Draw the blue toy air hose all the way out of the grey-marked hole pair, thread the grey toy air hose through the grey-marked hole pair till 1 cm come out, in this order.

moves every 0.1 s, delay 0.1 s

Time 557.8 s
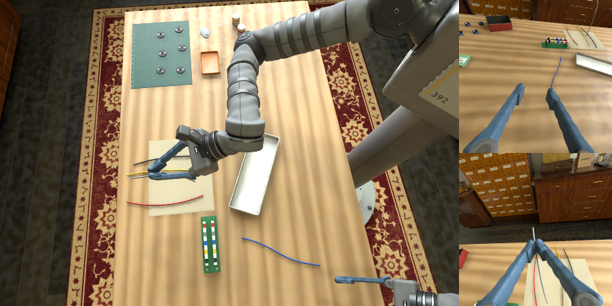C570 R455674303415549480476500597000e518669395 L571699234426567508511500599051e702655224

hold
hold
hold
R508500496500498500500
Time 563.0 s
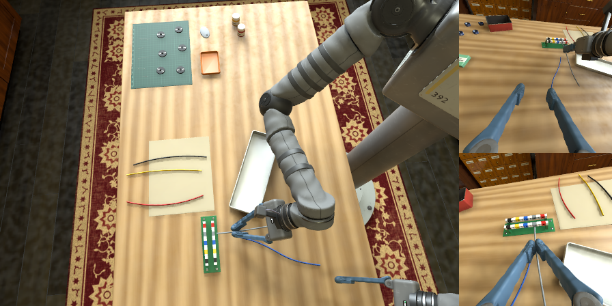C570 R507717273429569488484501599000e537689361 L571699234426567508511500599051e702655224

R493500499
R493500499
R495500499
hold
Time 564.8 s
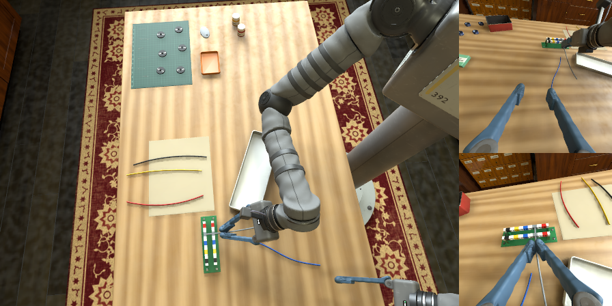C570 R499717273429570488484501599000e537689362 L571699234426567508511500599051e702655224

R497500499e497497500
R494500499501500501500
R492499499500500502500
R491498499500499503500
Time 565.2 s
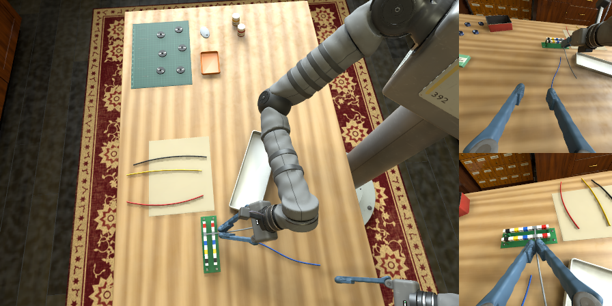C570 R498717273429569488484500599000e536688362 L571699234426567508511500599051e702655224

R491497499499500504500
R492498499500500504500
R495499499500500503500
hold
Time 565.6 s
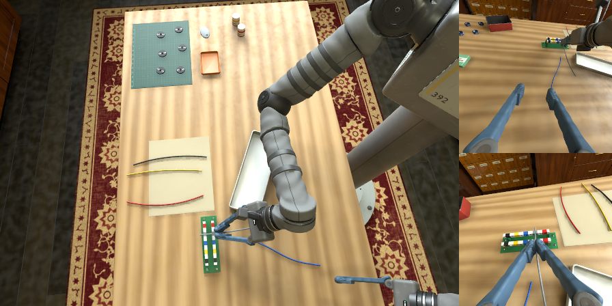C570 R495716272426566488484500599000e536688362 L571699234426567508511500599051e702655224

hold
hold
R500500500500500500522
hold
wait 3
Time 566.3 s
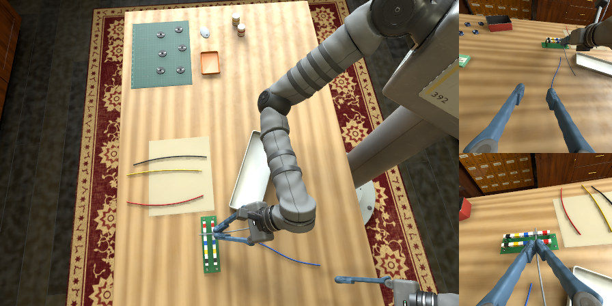C570 R494716272426566488484500599000e536688362 L571699234426567508511500599051e702655224

hold
R501498500500500500505
R503491501
R508482501500500501511
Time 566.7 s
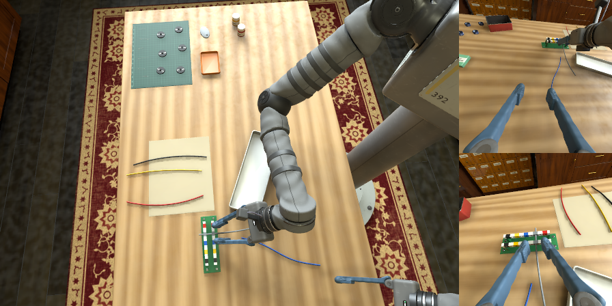C570 R495716272426566488484500599027e536688362 L571699234426567508511500599051e702655224

R514471501500498501500
R520464501500496501510e485485499
R523462502500494500500e483483500
R524464502500492500508e483483501
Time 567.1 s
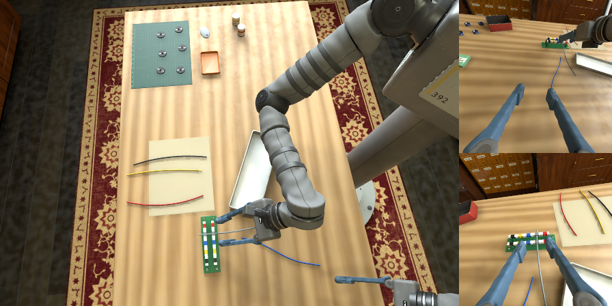C570 R498710272425565487482500598043e534686361 L571699234426567508511500599051e702655224

R523468502500492500500e486485500
R520472502500493501504e488486500
R517478501500495500500e490488498
R513483501500496500500e492489498
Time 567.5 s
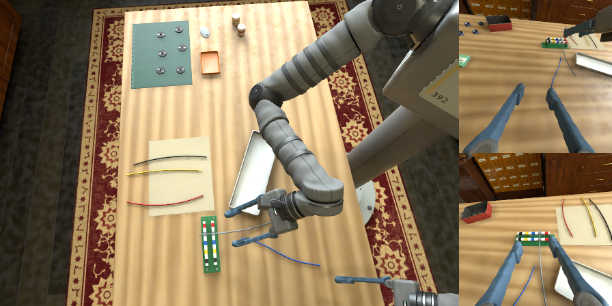C570 R506697273426564479473500596060e529681362 L571699234426567508511500599051e702655224

hold
R503495500
R501499500
hold
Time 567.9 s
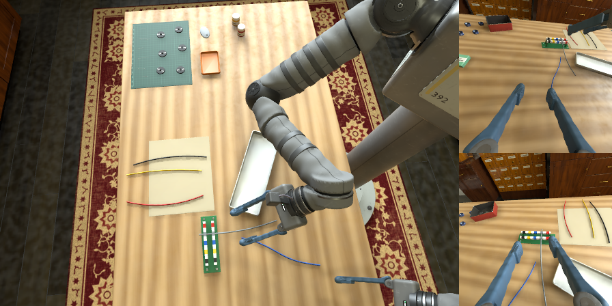C570 R509692273427564476469500595060e526678361 L571699234426567508511500599051e702655224

hold
hold
hold
hold
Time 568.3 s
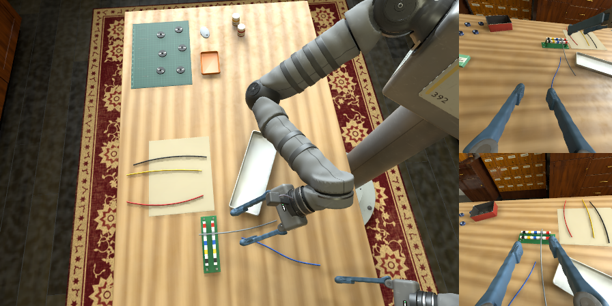C570 R509692273427564477470500595060e526678361 L571699234426567508511500599051e702655224

hold
hold
hold
hold
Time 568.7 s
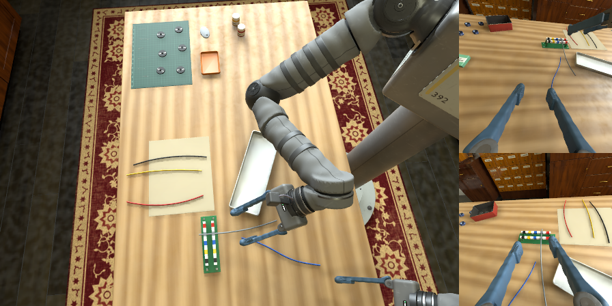C570 R509692273427564477470500595060e526678361 L571699234426567508511500599051e702655224

done
